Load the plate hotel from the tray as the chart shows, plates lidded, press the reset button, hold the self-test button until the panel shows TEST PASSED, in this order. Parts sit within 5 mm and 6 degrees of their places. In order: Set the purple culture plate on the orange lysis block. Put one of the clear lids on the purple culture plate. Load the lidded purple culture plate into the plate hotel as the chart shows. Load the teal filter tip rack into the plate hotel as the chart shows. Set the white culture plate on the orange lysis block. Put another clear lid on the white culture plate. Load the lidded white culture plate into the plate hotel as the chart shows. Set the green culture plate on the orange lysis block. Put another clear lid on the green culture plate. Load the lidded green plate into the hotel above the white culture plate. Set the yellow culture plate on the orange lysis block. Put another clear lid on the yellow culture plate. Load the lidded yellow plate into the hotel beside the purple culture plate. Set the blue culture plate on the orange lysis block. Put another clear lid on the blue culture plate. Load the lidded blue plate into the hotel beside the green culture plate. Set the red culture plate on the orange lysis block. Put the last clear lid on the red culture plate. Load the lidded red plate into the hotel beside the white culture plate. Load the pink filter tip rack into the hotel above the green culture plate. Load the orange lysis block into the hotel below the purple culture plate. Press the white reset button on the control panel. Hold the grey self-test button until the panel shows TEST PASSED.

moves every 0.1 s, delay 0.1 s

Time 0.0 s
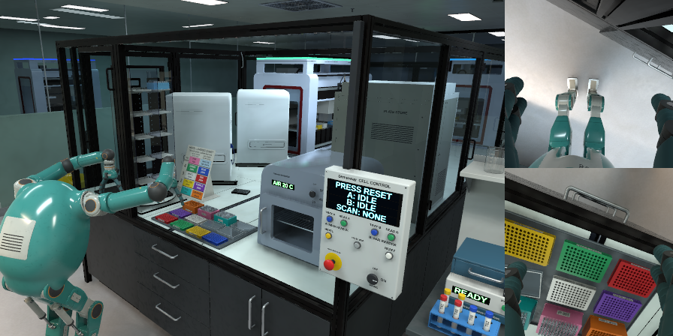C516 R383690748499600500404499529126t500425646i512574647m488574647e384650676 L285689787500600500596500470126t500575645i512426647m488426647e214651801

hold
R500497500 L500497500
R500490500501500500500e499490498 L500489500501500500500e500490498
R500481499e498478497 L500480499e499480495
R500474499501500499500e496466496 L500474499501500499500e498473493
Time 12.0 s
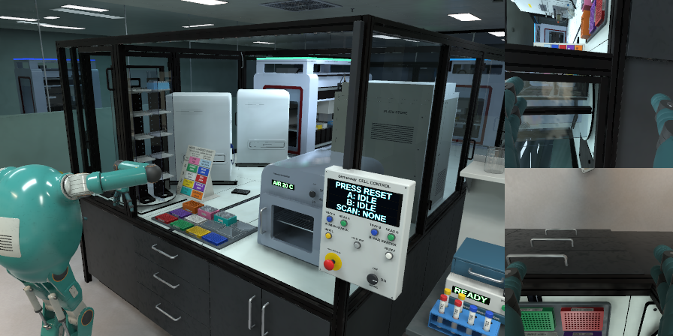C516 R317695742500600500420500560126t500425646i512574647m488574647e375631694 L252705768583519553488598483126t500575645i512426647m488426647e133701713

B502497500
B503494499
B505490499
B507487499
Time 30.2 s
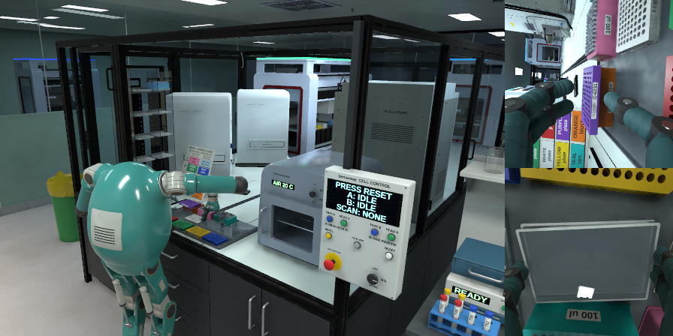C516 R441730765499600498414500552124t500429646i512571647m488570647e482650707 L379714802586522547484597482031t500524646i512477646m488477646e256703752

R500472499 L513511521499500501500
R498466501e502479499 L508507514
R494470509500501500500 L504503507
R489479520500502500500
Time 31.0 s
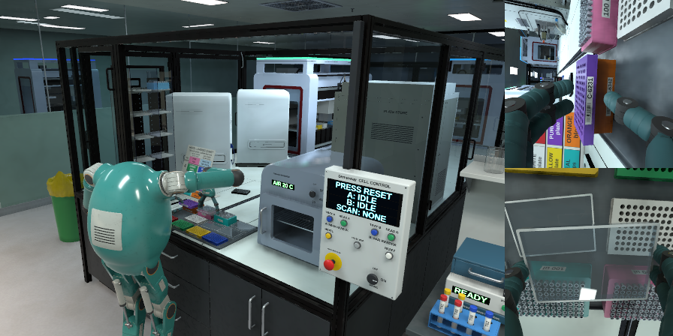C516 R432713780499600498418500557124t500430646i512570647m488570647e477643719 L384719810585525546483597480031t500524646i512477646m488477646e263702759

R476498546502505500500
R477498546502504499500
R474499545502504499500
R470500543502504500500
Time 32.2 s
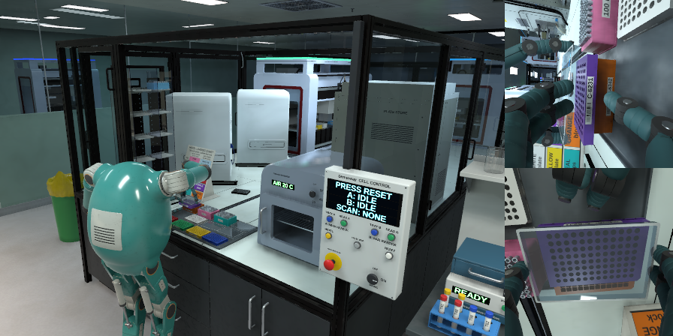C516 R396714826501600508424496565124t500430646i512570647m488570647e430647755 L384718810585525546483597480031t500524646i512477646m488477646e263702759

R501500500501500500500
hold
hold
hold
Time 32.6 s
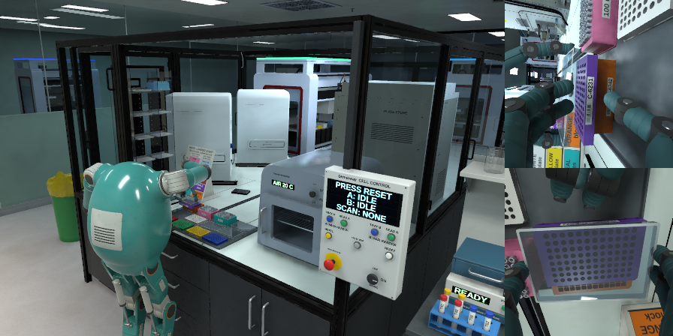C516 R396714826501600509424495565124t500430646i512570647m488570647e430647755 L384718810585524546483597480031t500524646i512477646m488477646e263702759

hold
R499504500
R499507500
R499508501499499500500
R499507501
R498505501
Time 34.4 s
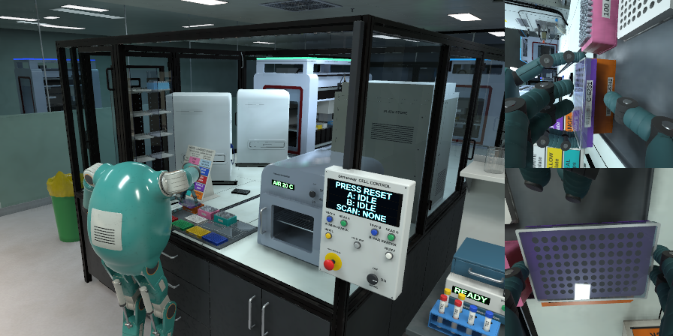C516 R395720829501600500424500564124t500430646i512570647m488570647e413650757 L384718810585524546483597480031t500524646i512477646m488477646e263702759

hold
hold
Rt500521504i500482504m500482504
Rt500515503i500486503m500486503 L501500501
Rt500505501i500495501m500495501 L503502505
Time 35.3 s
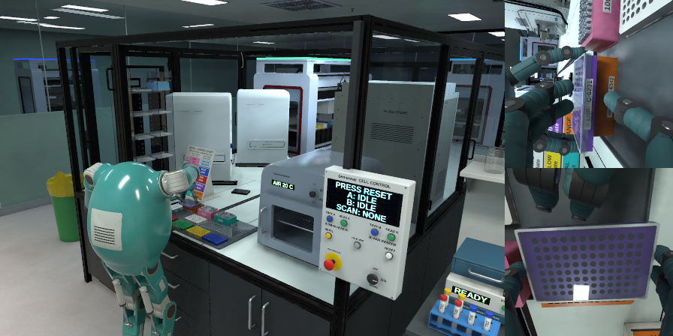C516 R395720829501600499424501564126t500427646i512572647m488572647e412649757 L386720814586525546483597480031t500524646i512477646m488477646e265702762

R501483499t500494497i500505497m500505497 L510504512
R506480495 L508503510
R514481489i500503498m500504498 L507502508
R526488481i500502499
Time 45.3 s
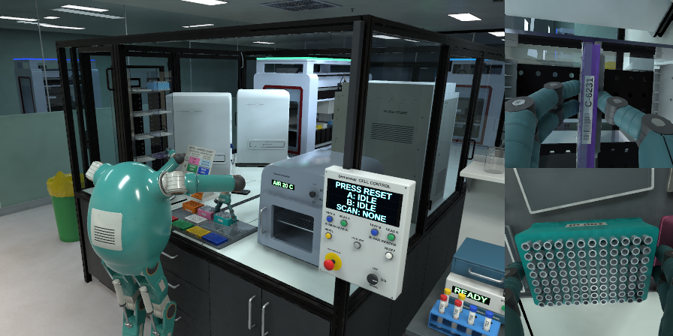C516 R457726784500600500424500564126t500425645i512574646m488574646e479650714 L355650872453511587509599492012t500514645i512485646m488484647e334681778

L500501500t500503500i500497500m500497500
L500502499t500503499i500496499m500496499
L503502497500500499500t500507500i500493500m500493500
L515501489499499499500m500495500
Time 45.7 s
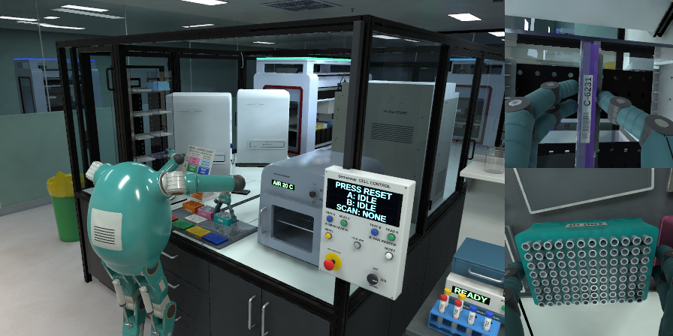C516 R457726784500600500424500564126t500425645i512574646m488574646e479650714 L355650872453511587509599492019t500517645i512481646m488481646e334681778

L525501482498499499500t500506501
L519507485i500499500m500499500
L507513494
L498511501
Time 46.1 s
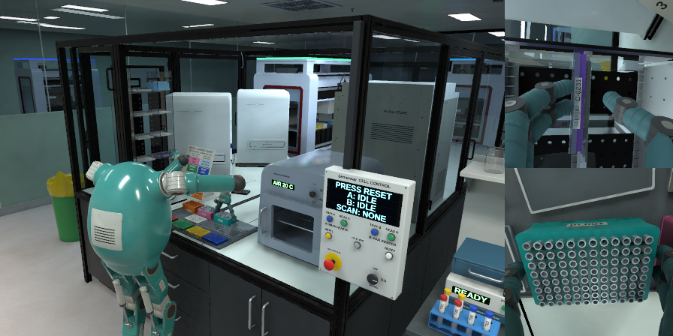C516 R457726784500600500424500564126t500425645i512574646m488574646e479650714 L363653866452513587511599491030t500524645i512477647m488477647e339680775

L495505505
L493502506
L492501506
L492500507
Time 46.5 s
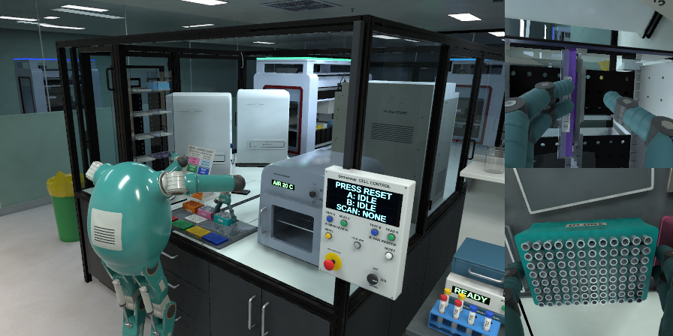C516 R457726784500600500424500564126t500425645i512574646m488574646e479650714 L361655868452513587511599491030t500524646i512477647m488477647e338682775

L492500507
L493500507
L493500506
L494501505
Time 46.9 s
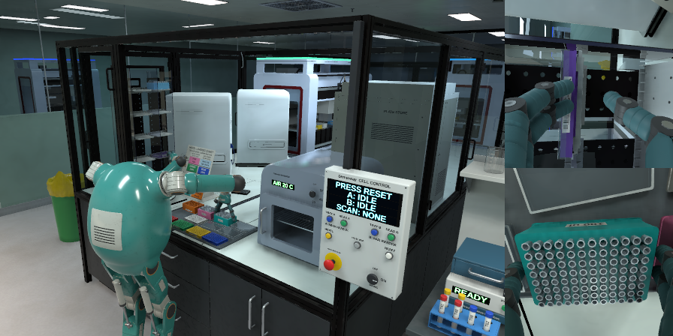C516 R457726784500600500424500564126t500425645i512574646m488574646e479650714 L357655871452513587511599491030t500524646i512477647m488477647e336682776

L496503504
L498502502
L500501499
L506500495
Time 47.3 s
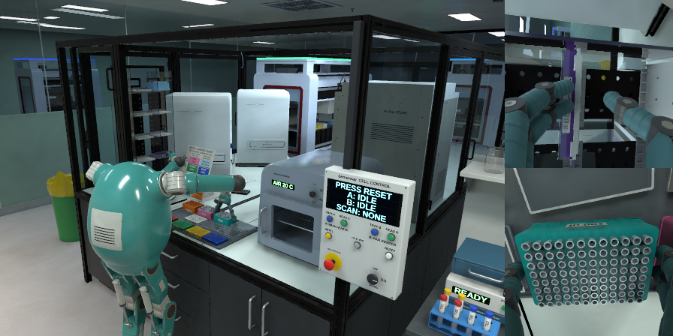C516 R457726784500600500424500564126t500425645i512574646m488574646e479650714 L356656872452513587511599491030t500524646i512477647m488477647e334683777

L511498490
L512493488
L510490489
L509488489
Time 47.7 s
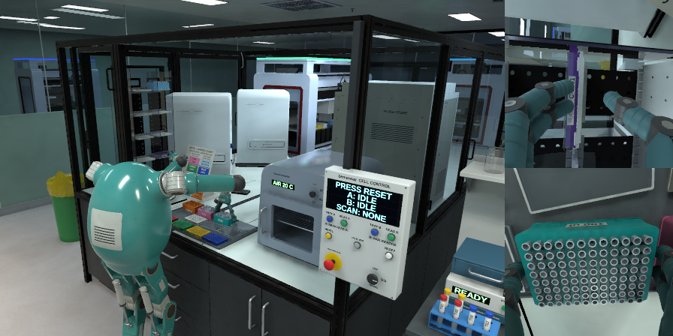C516 R457726784500600500424500564126t500425645i512574646m488574646e479650714 L360654868452513587511599491030t500524646i512477647m488477647e337682775

L508489489
L505493493
hold
hold
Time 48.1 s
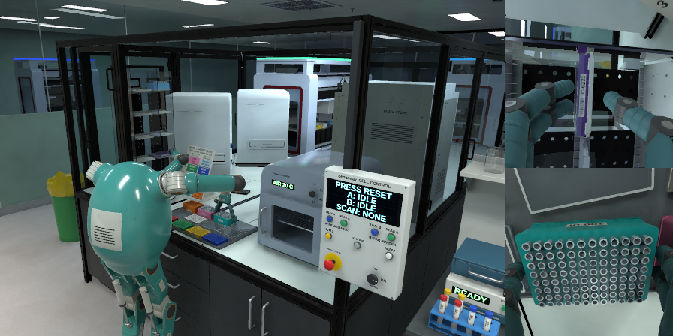C516 R457726784500600500424500564126t500425645i512574646m488574646e479650714 L363650864452513587511599491030t500524646i512477647m488477647e339681774

hold
Rt500505500i500495500m500495500 L504500497500502500500t500508500i500492500m500492500
R501500501 L508500492500506500500t500517500i500483500m500483500
Rt500505500i500495500m500495500 L511501487500510500500t500517500i500483500m500483500
Rt500504500i500495500m500495500 L512503484500512500500t500512500e492518490
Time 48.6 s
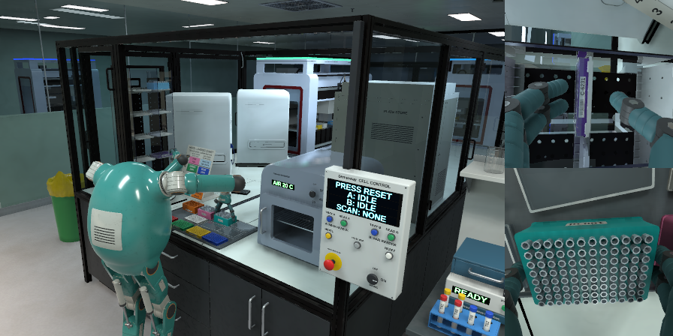C516 R458726785500600500424500564123t500429646i512570647m488570647e479650715 L365650862458513590510599490050t500534646i512467647m488467647e339682773

R500499501t500499500i500498500m500500501 L507508481500513500500i500494500
Rt500507503i500494502m500494502 L500514478500514500500
R500498500t500516504i500489503m500488503 L494521473500516500500
R500497500t500524505i500484504m500482504 L490526469500518500500
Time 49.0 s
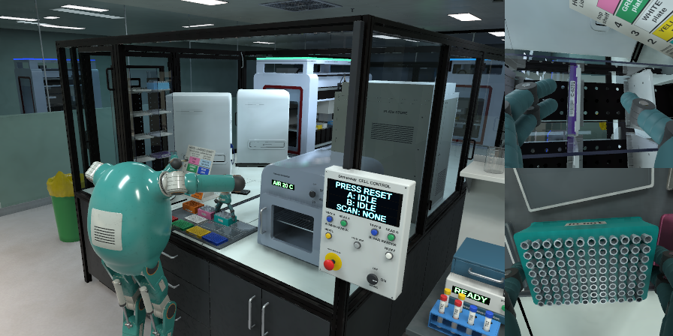C516 R458726785500600500423500564121t500430646i512568647m488568647e479650715 L368655853478514596508599488066t500542646i512459647m488459647e334693767

R500491499i500484504m500483503 L488528468500518500500e459538471
R499483499t500522503i500483503m500482503 L488528468501518500500e455533471
R497472501 L488528468501518500500e452529470
R493465502 L488529468500518500500e450524471
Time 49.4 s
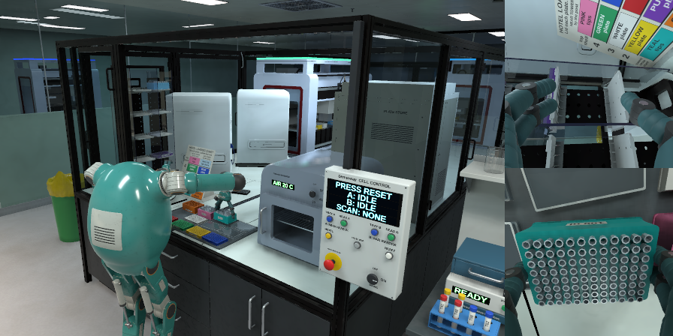C516 R457720785500600500423500564119t500432646i512567647m488567647e479648714 L363667839505513599504599487066t500542646i512459647m488459647e317710754

R481469509e495484511 L492529470500518500500e448518473
R469478517 L496528473500518500500
R461485522 L501527476500519500500
R457491524 L506528478500519500500
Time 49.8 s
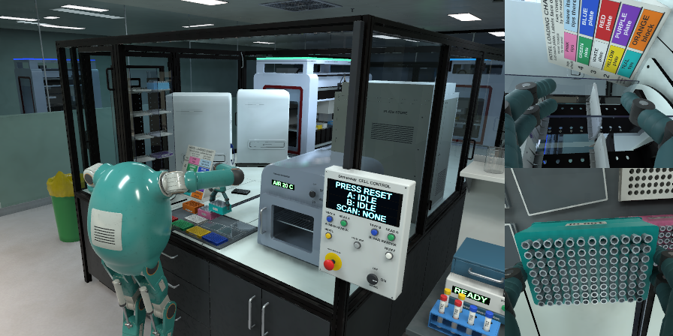C516 R447708790500600500424500564119t500431646i512567647m488567647e477642719 L361680825532513594501599486066t500542646i512459647m488459647e294718741

R456492525 L510524478500518500500
R456491525 L513521477500518500500
R456491525 L517518478501519500500
R456492525e468495530 L521516479501519500500
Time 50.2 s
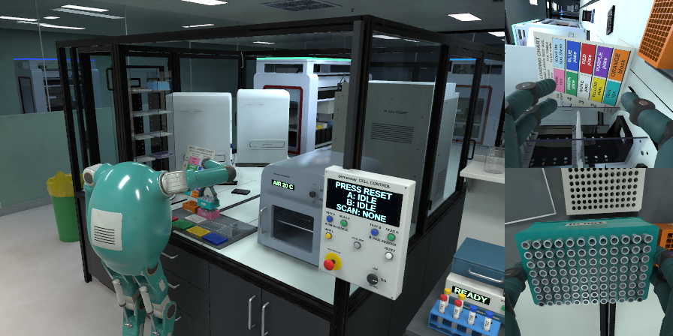C516 R428704801500600500424500564119t500431646i512567647m488567647e466642734 L367690815557512581497599487066t500542646i512459647m488459647e277717736

R456492525e465494528 L524514480501519499500
R457492524e463496526 L526513481501519499500
R459491523e462496523 L526513483501518500500
R463493521e463497520 L525513486500516500500
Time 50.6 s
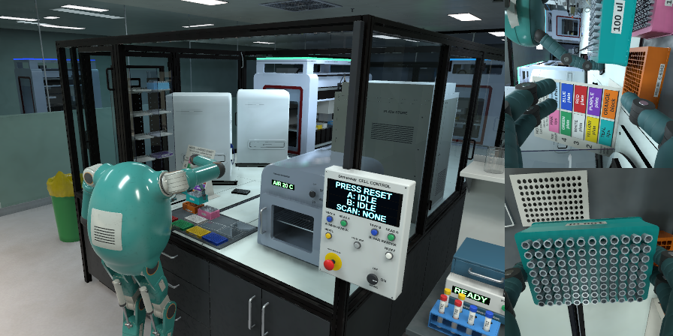C516 R408701811500600500424500564119t500431646i512567647m488567647e450640747 L378696805578510562495599490066t500542646i512459647m488459647e267713741

R472494516501501500500e471497513 L519509490500512500500
R482497510e481498508 L513507493500509500500
R492498505 L507503496
R498500501
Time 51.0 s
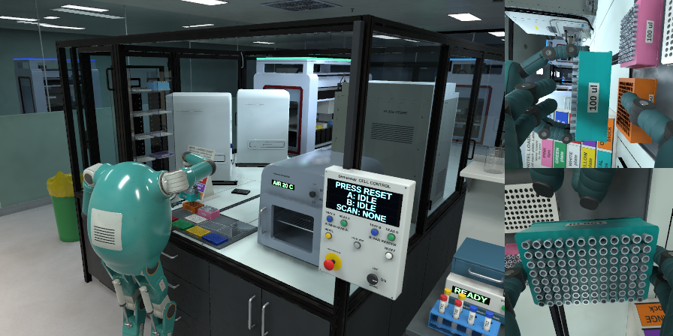C516 R397699818500600500424500565119t500431646i512567647m488567647e437639753 L386700801587510549494599492066t500542646i512459647m488459647e265709749

L500500500
hold
hold
hold
L505501506
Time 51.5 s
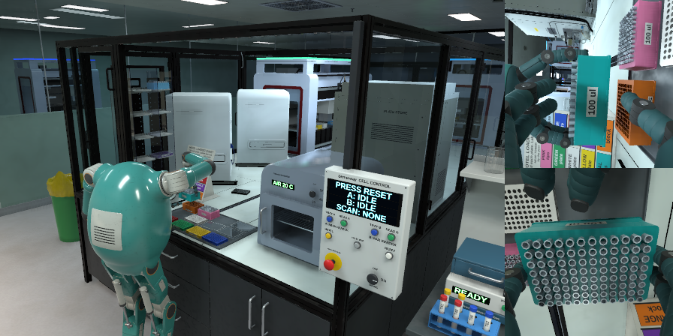C516 R397699818500600501424500565119t500431646i512567647m488567647e436639753 L386700801587510549493599491066t500542646i512459647m488459647e265709750

L510503512
L513503515
L514503516
L512502514
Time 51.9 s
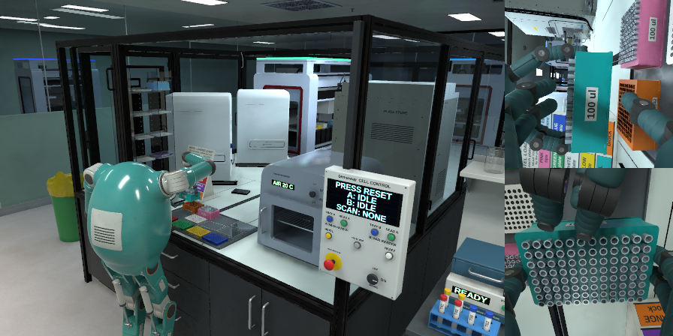C516 R397699818500600501424500565119t500431646i512567647m488567647e436639753 L390701805587510549493599492066t500542646i512459647m488459647e269709753

L508500510
L504499505
hold
L500500500
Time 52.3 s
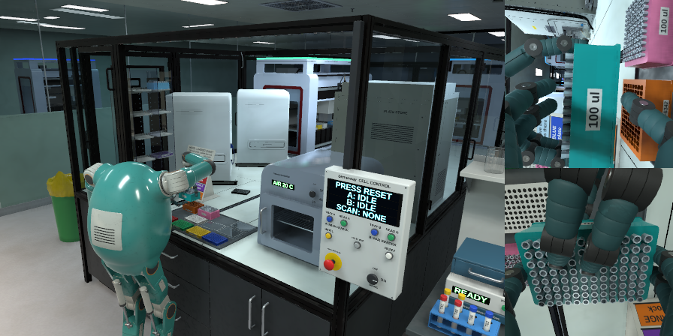C516 R397699818500600501424500565119t500431646i512567647m488567647e436639753 L394701810587510549493599491066t500542646i512459647m488459647e273708757

hold
Lt500496500i500504500m500504500
Lt500495500i500505500m500505500
Lm500505500
Lt500495500i500505500m500505500
Lt500495500i500505500m500505500
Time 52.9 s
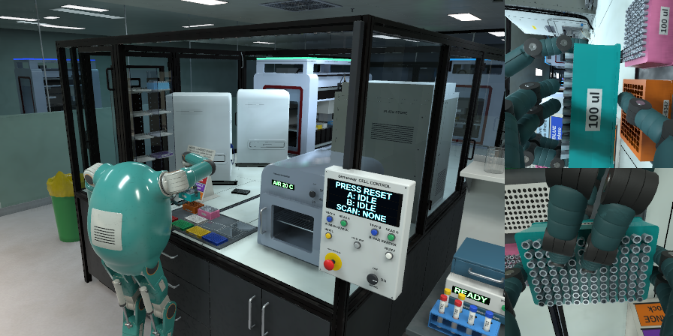C516 R397699818500600501424500565119t500431646i512567647m488567647e436639753 L394701810587510549493599491058t500538646i512463647m488463647e273708757

Lt500495500i500505500m500505500
Lt500495500i500505500m500505500
Lt500494500i500505500m500501500
Lt500500499i500501500
Lt500492498i500505499m500506499
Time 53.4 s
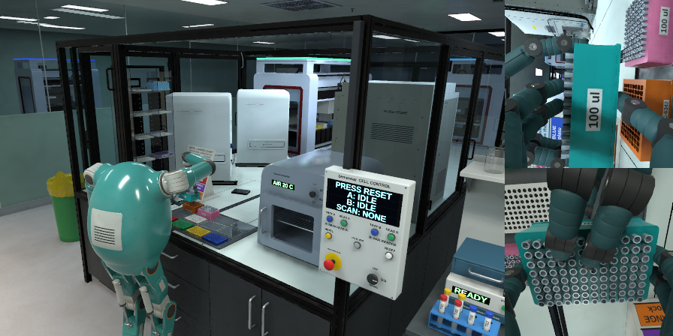C516 R397699818500600501424500565119t500431646i512567647m488567647e436639753 L394701810587510549493599491048t500533646i512468647m488467647e273708757

Lt500485496i500511497m500513497
Lt500479494i500516496m500517496
hold
Rt500516504i500487503m500487503 Lt500480494i500516496m500517496
R500499500t500505501i500496501m500496501
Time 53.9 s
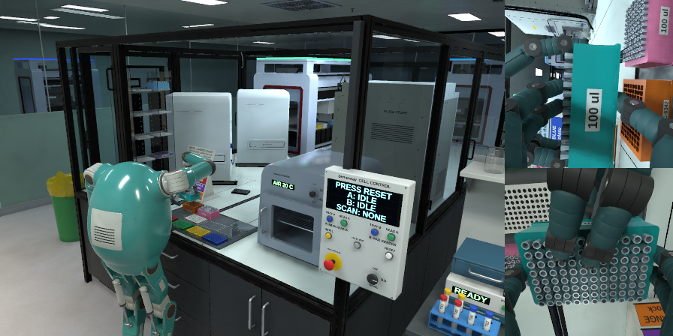C516 R397699818500600501424500565119t500431646i512567647m488567647e436639753 L394701810587510549493599492046t500531645i512469646m488468646e273708757

R500498500t500499500i500501500m500501500
R500497500t500498500i500502500m500502500 L500500500
R500496500t500497500i500503500m500503500
R500491500t500497500i500504500m500504500
R500484500t500491497i500509497m500508497
